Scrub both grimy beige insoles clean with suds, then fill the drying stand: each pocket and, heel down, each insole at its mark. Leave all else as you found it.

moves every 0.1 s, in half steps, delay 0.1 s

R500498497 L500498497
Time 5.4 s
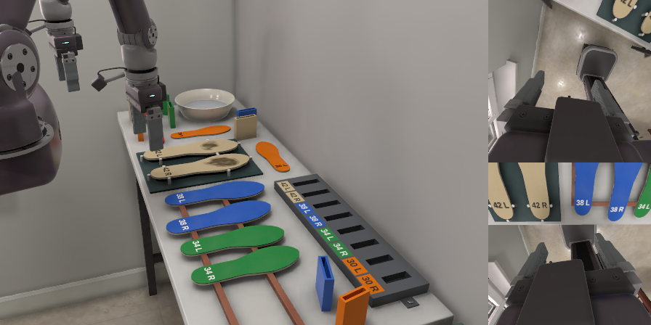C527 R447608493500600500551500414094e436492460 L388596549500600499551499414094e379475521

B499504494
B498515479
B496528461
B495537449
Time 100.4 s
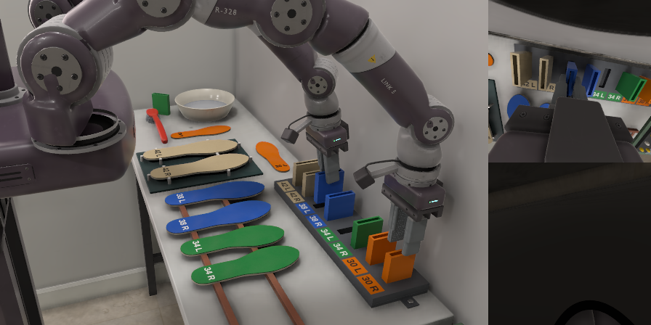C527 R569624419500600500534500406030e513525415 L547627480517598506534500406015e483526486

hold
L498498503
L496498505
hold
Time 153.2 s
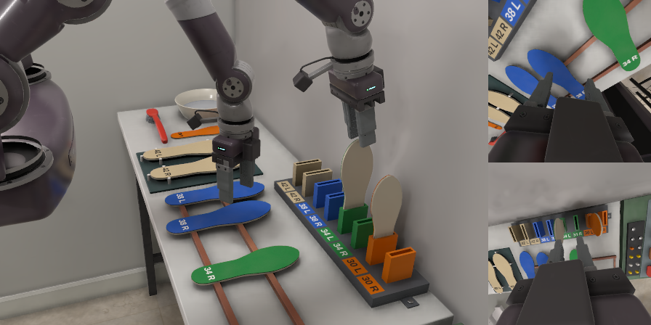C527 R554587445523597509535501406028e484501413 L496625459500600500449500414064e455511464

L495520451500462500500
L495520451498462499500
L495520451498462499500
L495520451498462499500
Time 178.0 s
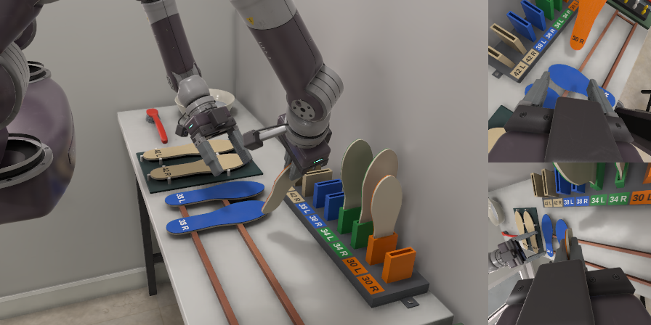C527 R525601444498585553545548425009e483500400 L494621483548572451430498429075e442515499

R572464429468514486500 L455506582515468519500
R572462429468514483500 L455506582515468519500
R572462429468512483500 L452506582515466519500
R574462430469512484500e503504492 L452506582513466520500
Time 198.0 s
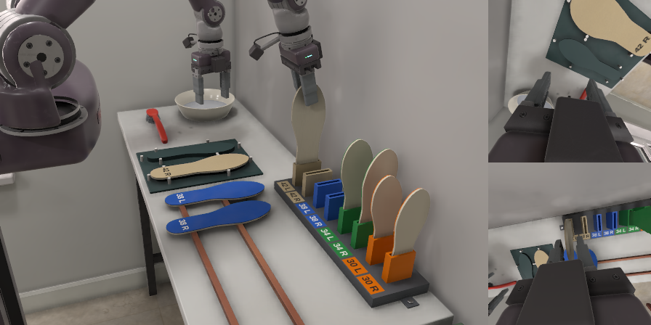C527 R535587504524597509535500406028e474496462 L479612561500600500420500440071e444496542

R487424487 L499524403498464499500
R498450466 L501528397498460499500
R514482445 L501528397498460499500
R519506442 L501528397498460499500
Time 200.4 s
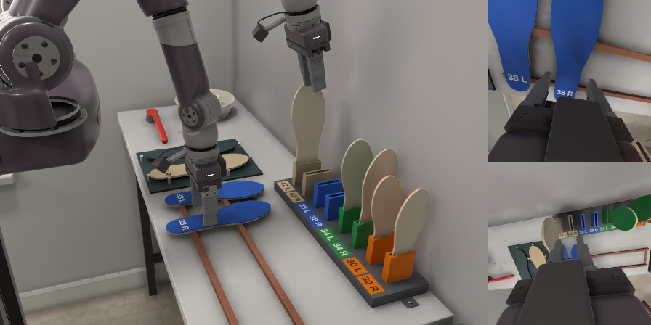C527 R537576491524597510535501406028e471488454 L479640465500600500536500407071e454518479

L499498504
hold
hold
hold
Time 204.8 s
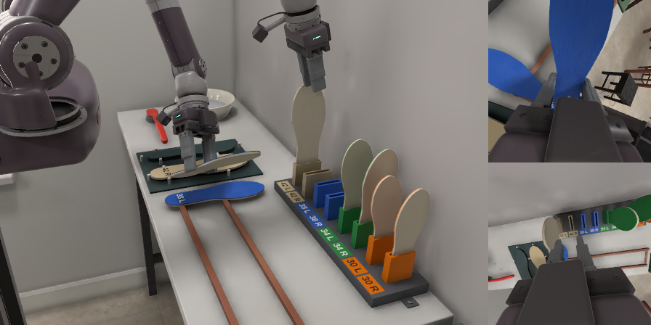C527 R537576491524597510535501406028e471488454 L478621479515577438433462436051e439514514

R484522465518494506500 L524480518498508463500e482500517
R473528449526490509500e505494474 L523480520501506463500e485498513
R461530440530488513500e503494472 L523482523504504462500e487500513
R443524443533488516500e506496466 L522496524507504465500e495512514
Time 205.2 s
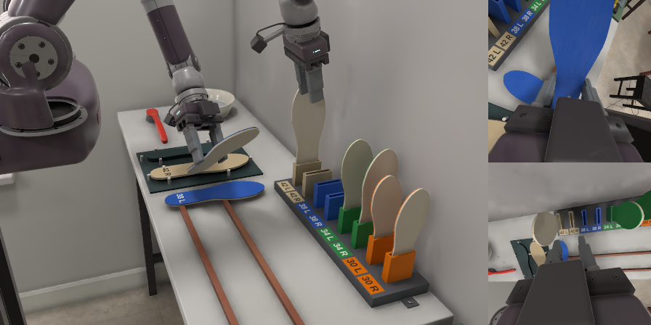C527 R534581485519596521539512409034e472486448 L483617483531570435422480441051e435514518

R426518448534486518500e502496468 L519514522506502469500e506524512
R417514454533486520500e499496472 L510536513503500482500e518536509
R416510456534486518500e502498471 L504544505500500493500e521542506
R417510457534486518500 L499532502
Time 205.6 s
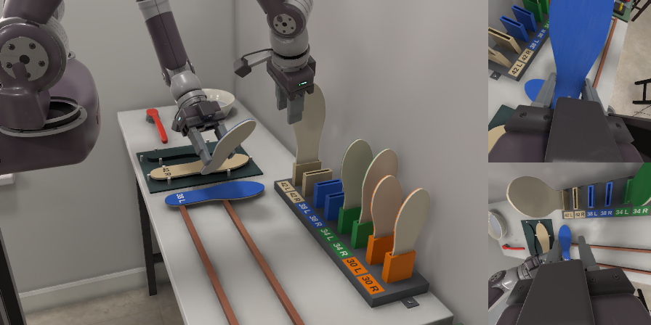C527 R520585474504590544543538418034e472484436 L487620487544564437418499442051e436518520

R418508460532486517500
R430506466526488515500
R447504474519490512500
R470502487511494509500
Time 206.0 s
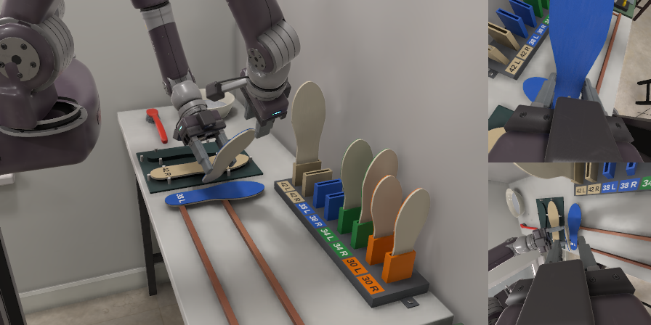C527 R505587465491577563544560433034e473485427 L488624487544564437418499442051e438522521

R487500497
hold
hold
R491514518498498499500
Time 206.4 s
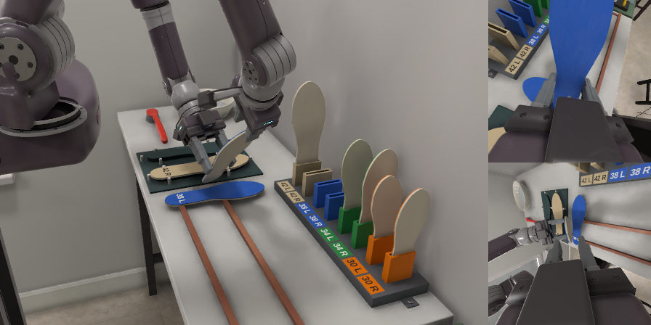C527 R501588464486574566544564437034e474486424 L488624487544564437418499442051e438522521

R486530535498496499500
R486538542
R488538539
R489536534
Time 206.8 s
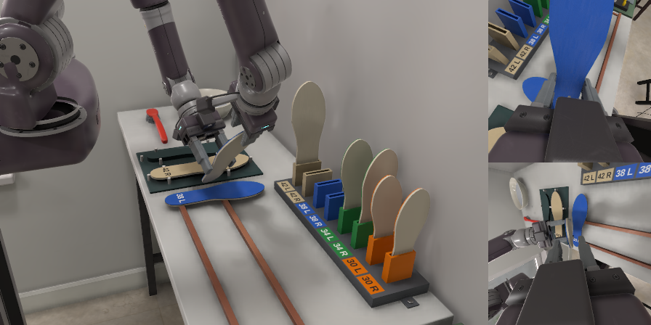C527 R499593469485574565545564438034e477490428 L487624487544564437418499442051e438522521

R491532528
R492518517500500500500
hold
hold
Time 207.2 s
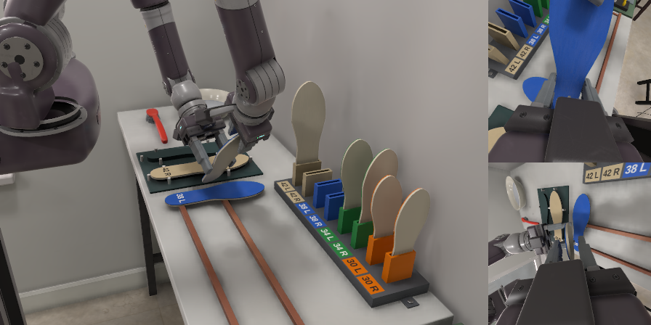C527 R498600475485574565545564438034e479494433 L487624487544564437418499442051e438522521

R497498500500500500466
hold
hold
hold
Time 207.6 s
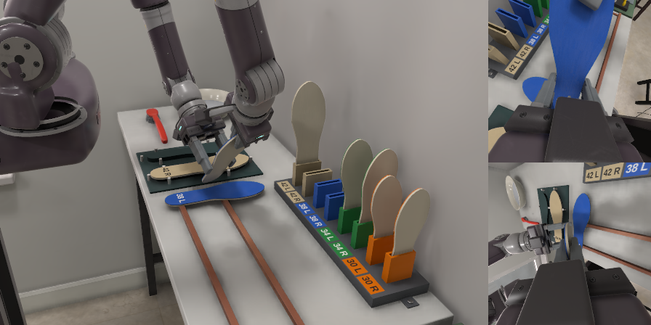C527 R498600475485574565545564438009e479494433 L487624487544564437418499442051e438522521

hold
hold
L497498500501500498514
hold
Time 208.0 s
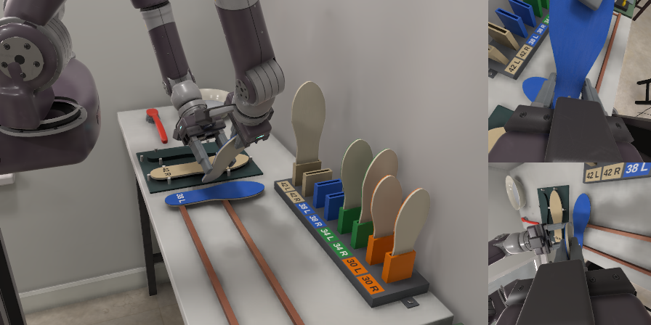C527 R498600475485574565545564438009e479494433 L487624487544564437418499443051e438522521

hold
hold
hold
hold
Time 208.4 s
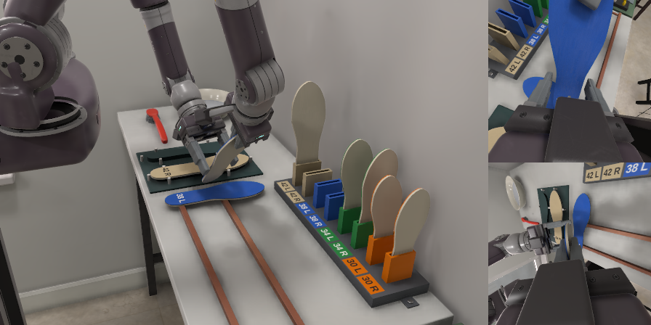C527 R498600475485574565545564438009e479494433 L487624487544564437418500443065e438522521

R516494492495502496500 L489486514503500502500
R536486482489504494500 L481474525506500505500
R559468479481508488500 L484478521514500511500
R573452480477510485500 L491490511522500517500
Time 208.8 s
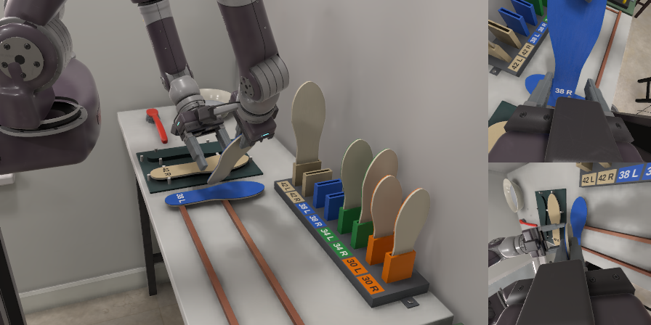C527 R502599474487577563545561435009e479493432 L486621490543566438418500442065e436518522

R583442480472512484500 L494494505530500520500
R583440480472512484500 L494496505530500520500
R583440480472514484500 L495496506530500520500
R585440482472514484500 L495496506530500520500
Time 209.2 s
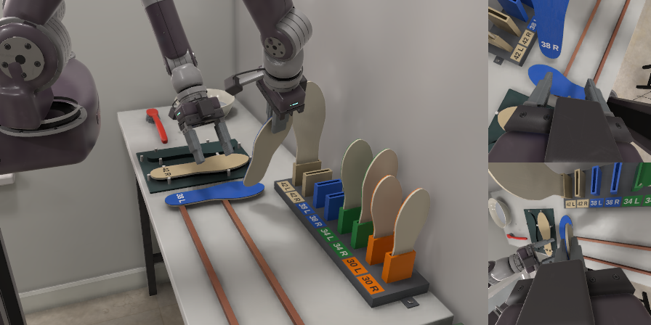C527 R518588469500588548545542421009e474485433 L484620492533581452418499442065e436510517

R585444484472512484500 L492494507530500520500
R585450487471512482500 L492494507530500520500
R587470499472512484500 L494494508530500520500
R585488510473512487500 L495494506530500520500
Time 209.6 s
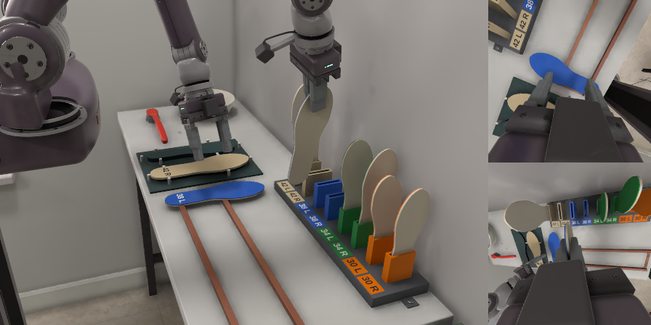C527 R536576466515595528541520411009e473482436 L483619494520594471418499442065e443501511

R569500515477510490500 L494494505528500519500
R549506512483508492500 L495494504525500519500
R525504507489504494500 L493494502521500516500
R508500503 L494494505519500512500
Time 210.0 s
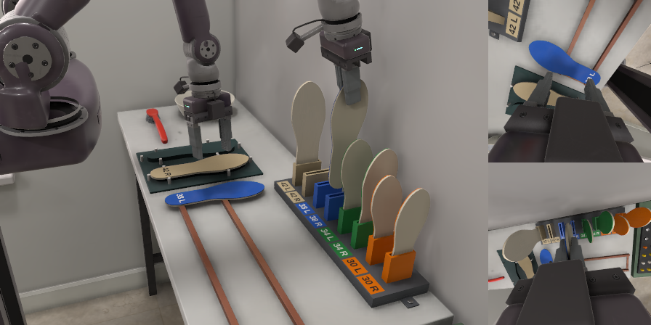C527 R552576468523597511535502406009e479489443 L482618495505599491418499442065e454495503

L495494506514498505500
hold
hold
L500498503
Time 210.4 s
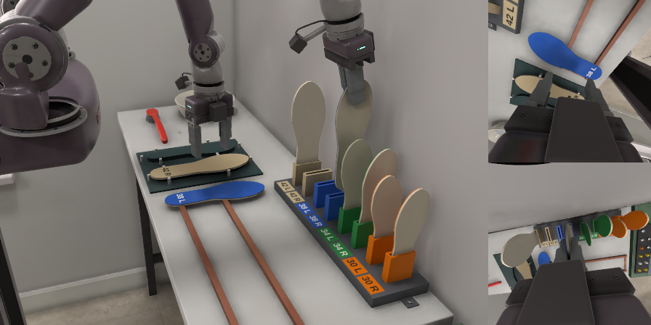C527 R553576468525597508534500406009e480490443 L482618495500600500419500442065e455496500

hold
hold
R490500500502498501500
R487504500500498503500
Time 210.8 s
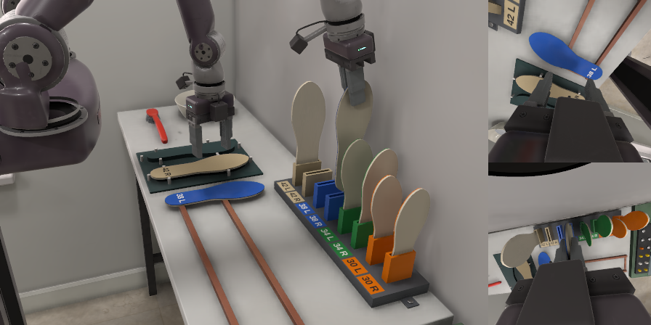C527 R553576468524597508534500406009e480490443 L482618496500600500419500442065e455495501

R490506500
R494508501
R497510500
R497512500
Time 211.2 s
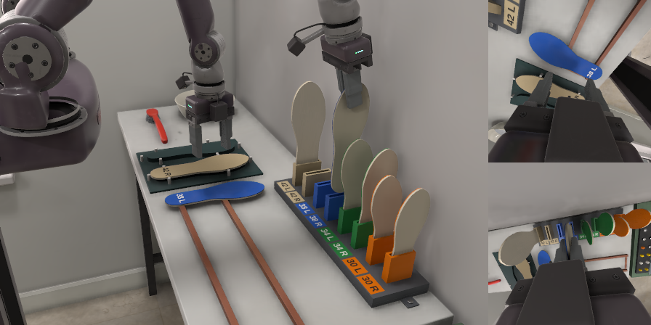C527 R552578468523597509535500406009e480491443 L482617496500600500419500442065e455495501

R497514500
R497514500
R497508500
hold
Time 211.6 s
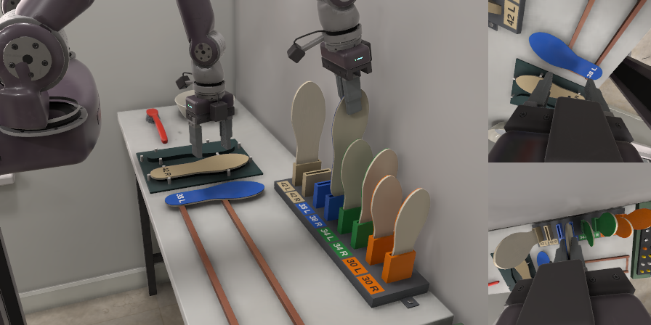C527 R552581468523597509535500406009e481492444 L482617496500600500419500442065e455495501

hold
hold
R497516500
R497536500
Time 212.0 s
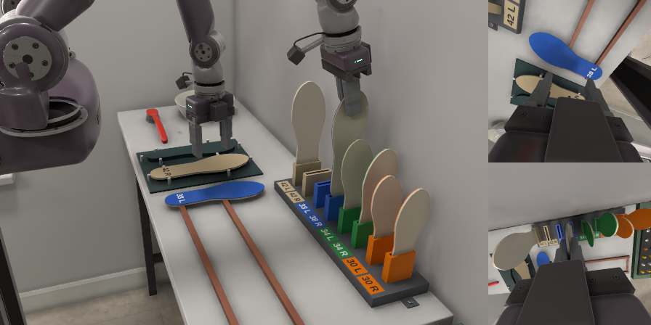C527 R552581468523597509535500406009e481492444 L482617496500600500419500442065e455495501

R497546500
R497544500500500500500
R496538502
R497526500
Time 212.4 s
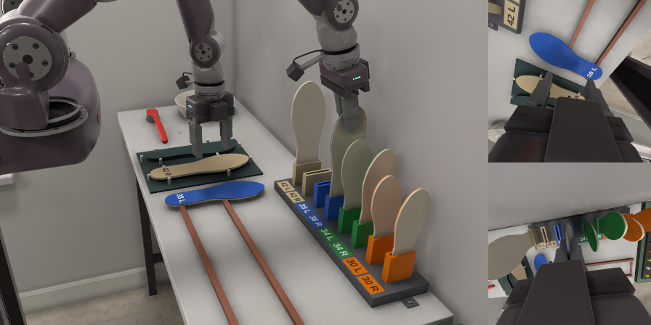C527 R552590468522597509535500406009e484496445 L482617496500600500419500442065e455495501

R497514500
R497508500
hold
hold
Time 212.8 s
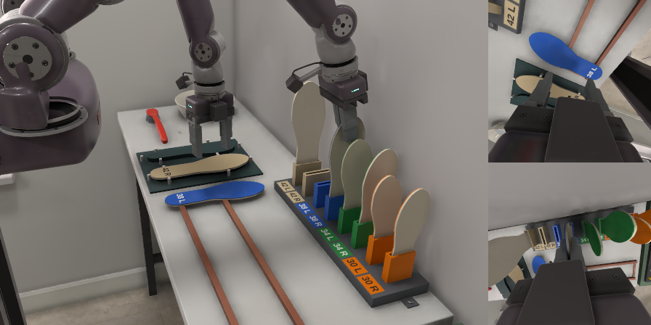C527 R552595468522597509535500406009e485499445 L482617495500600500419500442065e454495501

R497498500500500500519
hold
hold
hold
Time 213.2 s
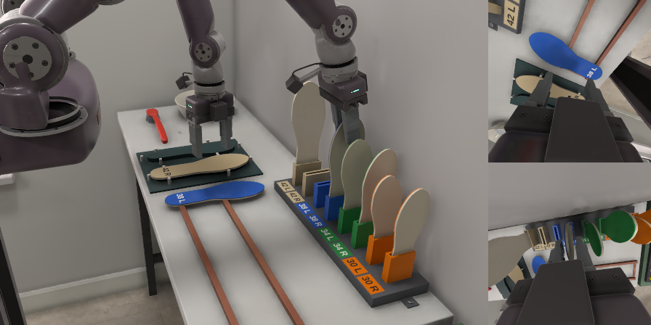C527 R552595468522597509535500406026e486499445 L482617496500600500419500442065e455495501

hold
hold
hold
hold
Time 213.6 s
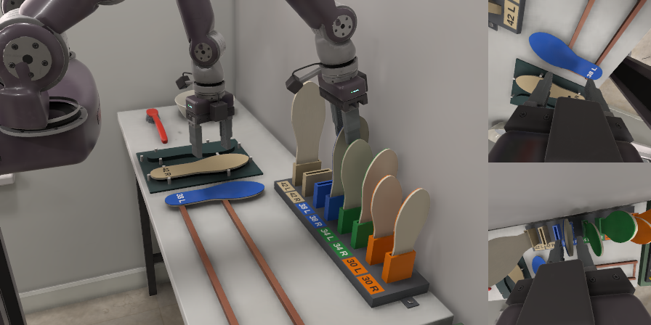C527 R552595468522597509535500406028e486499445 L482617496500600500419500442065e455495501

R491472498 L488498529
R482444494500500500540 L478498559
R463432489500500500540 L466498584
R444438487499500502532 L459498602
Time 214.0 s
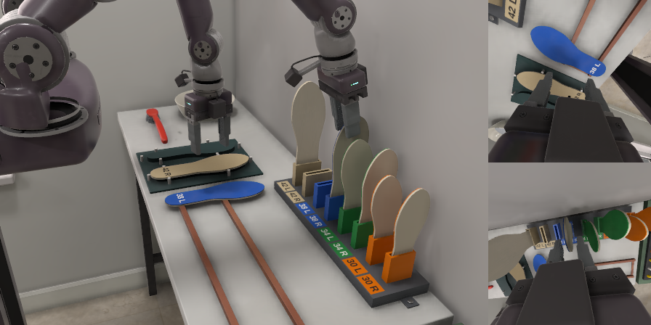C527 R551591468523597509535501406029e483495444 L481617499500600500419500442065e454494505

R420466492498500506500 L459498610
R404500507497500508500 L458500611
R406530531497500508500 L459500610
R414550553498500509500 L458500611
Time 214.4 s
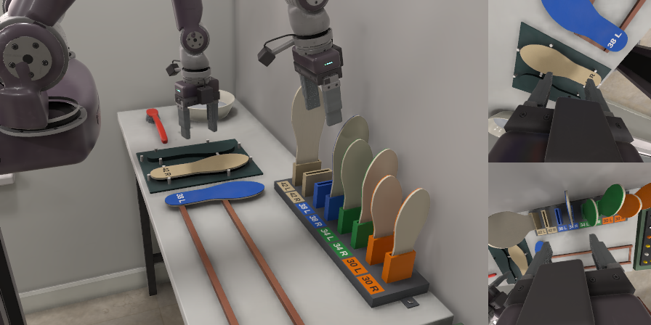C527 R535582466521598508535500406075e473484443 L472617523500600499419500442065e452492521

R418560561498500509500 L459500612
R420560562497500508500 L459500612
R420558562497500508500 L459498610
R420558562500500507500 L458498604
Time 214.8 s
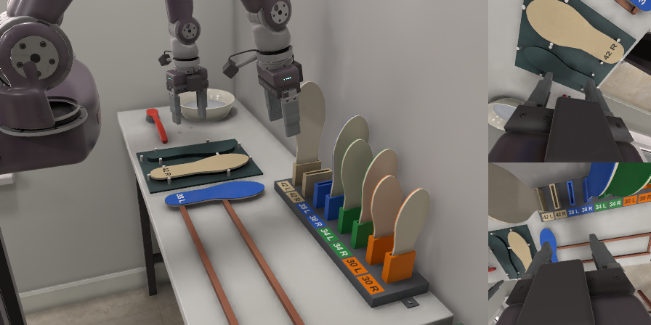C527 R519594478516599506535500406075e470486451 L464618546500600499419500442065e447492539

R420558562500500507500 L463498588
R420558562500500507500 L473498565
R423558562500500507500 L485498536
R422560559500500507500
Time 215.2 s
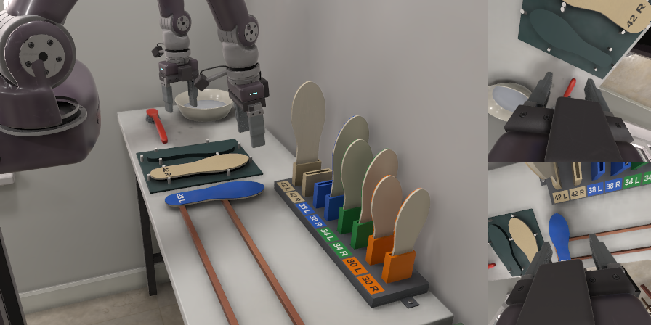C527 R504605490512599504534500406075e467492463 L457617563501600499419500442065e440493552

R422558559500500507500
R421558560500500507500
R423558562500500507500 L500498497502500501500
R423558562500500507500
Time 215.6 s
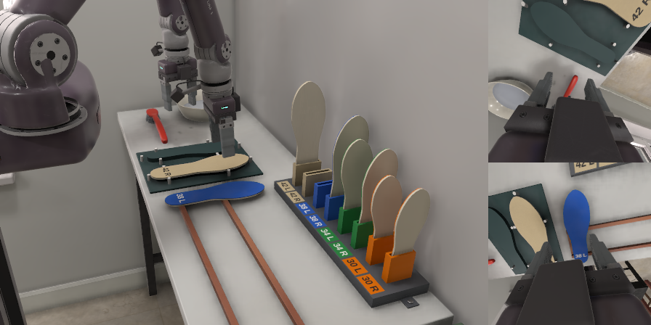C527 R486619504506600502534499406075e462502476 L456617566500600499419500442065e439493553

R423558562500500507500
R425556558501500506500
R438546548501500506500
R453534535
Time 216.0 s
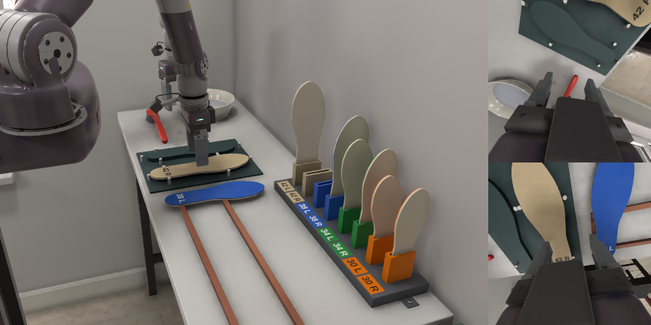C527 R470631517502600500534499406075e454513488 L456617566500600500419500442065e439493552

R473518519
R491506506502500501500
hold
R500498497
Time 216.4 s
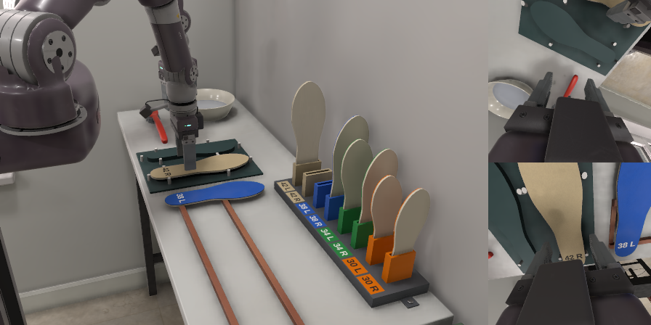C527 R464636522501600500534500406075e451518491 L456617566500600500419500442065e439493552

hold
hold
R500498497
R501498496 L498498496
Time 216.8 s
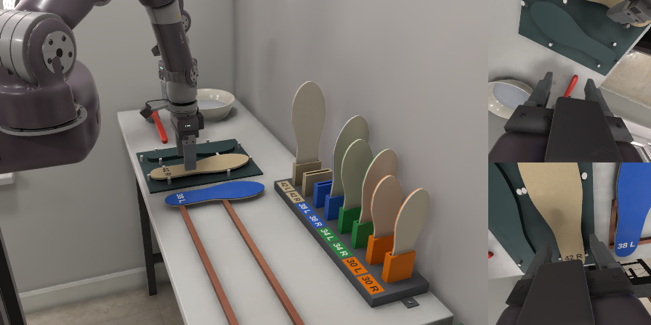C527 R464636522500600500534500406075e451518491 L456617566500600500419500442065e439493552

hold
hold
hold
R500512500500498500500
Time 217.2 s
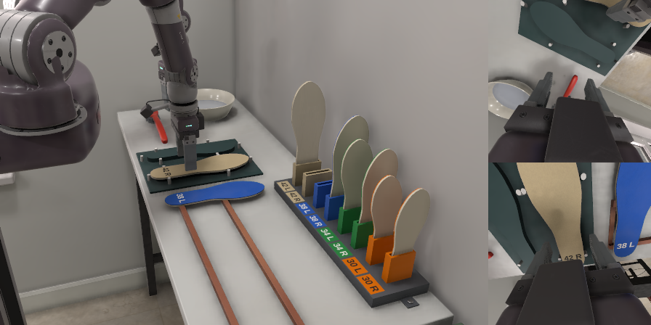C527 R464636522500600500534500406075e451518491 L456617566500600500419500442065e439493552

R500526503500496500500
R499530502 L500498497
R498526499
R500514497
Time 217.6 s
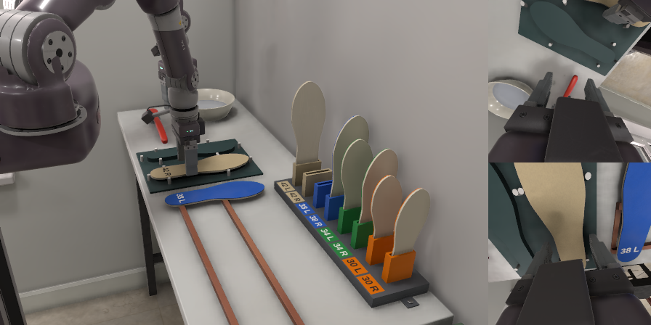C527 R464640523500600500535500406075e452523492 L456617566500600500419500442065e439493552

hold
hold
R498498496500500500478
hold
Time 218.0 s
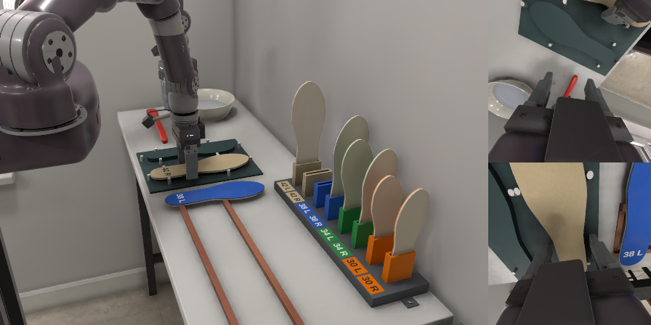C527 R465643523500600500535500406075e452524493 L456617566500600500419500442065e439493552

hold
hold
hold
R498500496500500500496
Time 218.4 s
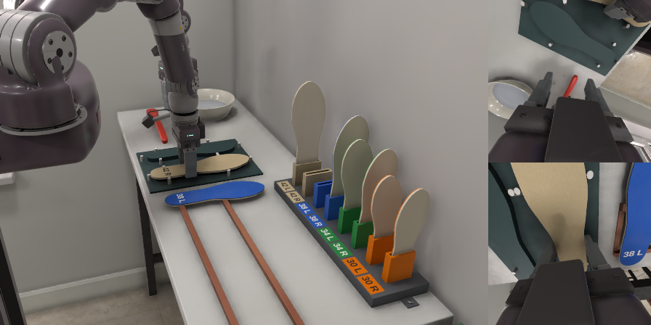C527 R465643523500600500535500406056e452524493 L456617566500600500419500442065e439493552

hold
hold
R498470499500496500500
R500440500501492498500
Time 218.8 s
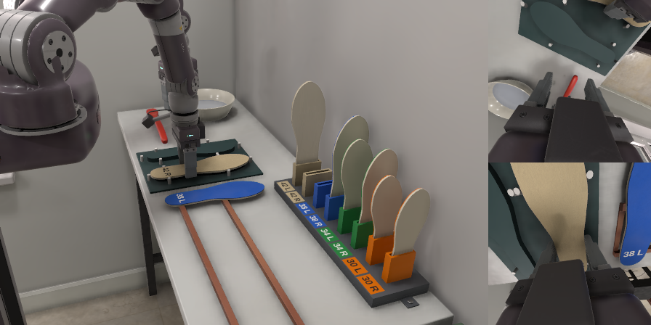C527 R464643523500600500535500406056e452524493 L456617566500600500419500442065e439493552

R502414501503480492500
R503406500507470488500 L499496494500500500469
R505404496508466486500 L502492484496492502500
R513406490508464486500 L509486472492484504500
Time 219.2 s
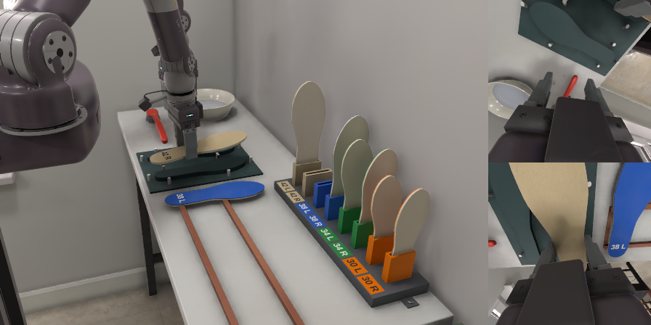C527 R465627523505600504547501412056e449510489 L456617566500600500419499442059e439493552

R524414475508464486500 L516478457487476507500
R534424458510464487500 L519474446484472508500
R540430448511464489500 L519472442483470509500
R544432446511464489500 L520474445483468509500
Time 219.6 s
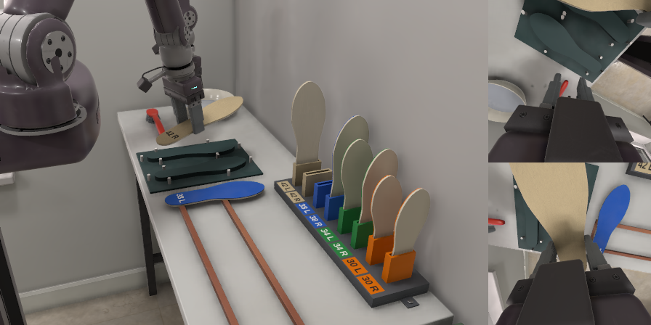C527 R469610518512598513569501427056e448494478 L459614558496599491429491430034e441491548

R542436449510466490500 L519474449481470508500
R538440454510470490500 L517476452482472507500
R539440452510470490500 L518476451482472507500
R540438445512468491500 L519474446482472507500
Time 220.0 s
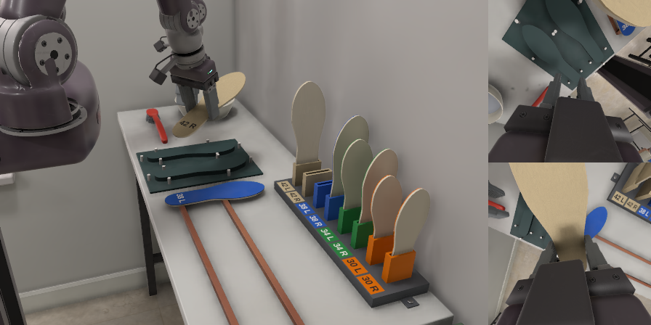C527 R478597508514596525584501446056e450482464 L463609547493597478447477419034e442489544

R541442440512466494500 L522472441479470504500
R541454440514464495500e493498424 L522470441479468501500e501500496
R542484442514464495500 L524470443477468500500e499492492
R541520443515464497500 L525472444478468499500e499490492
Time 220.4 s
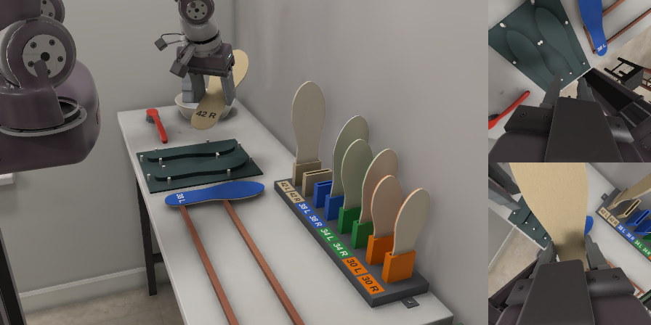C527 R485586498512593535594501466056e447479446 L467604537495594465464466413034e442488542

R539546442517464498500 L526472447480468500500
R538556441517464498500 L524470445479468501500
R535558441516464499500 L525470444478468499500
R535558441516464499500 L525470444478468496500
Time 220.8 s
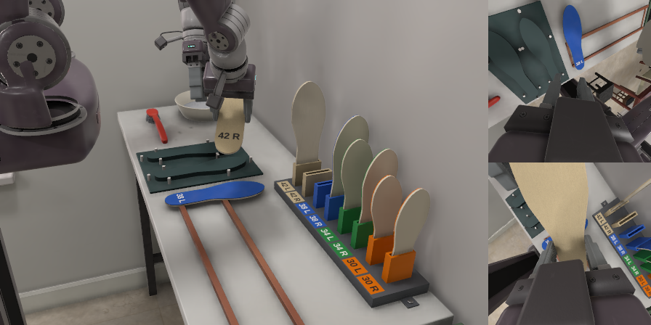C527 R495593485500587550600503496056e455490438 L474597525506587451487452414034e441485539

R535560441516464499500 L526470447479468494500
R535560441516466499500 L526470447479468491500
R531554446514470498500 L526470447480468490500
R526542457511476499500 L526470449480468490500
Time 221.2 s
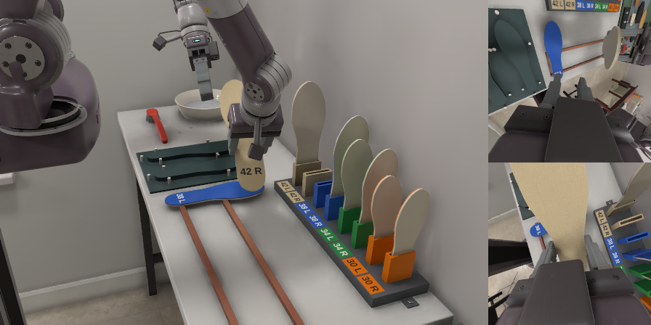C527 R503605473485580558597502522056e471505432 L480591513521578442504440420034e440483535

R513526473506484499500 L526468449480468490500
R504510488501492498500 L525470451480468490500
L520472457483472492500
L516478467486478495500
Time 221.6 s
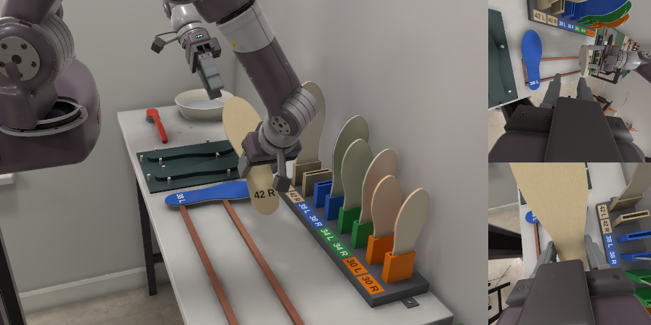C527 R507612466478576560594500535056e478513428 L486585502540568439517429432034e439481530

L509486479491486496500
L504494491495494496500
hold
hold
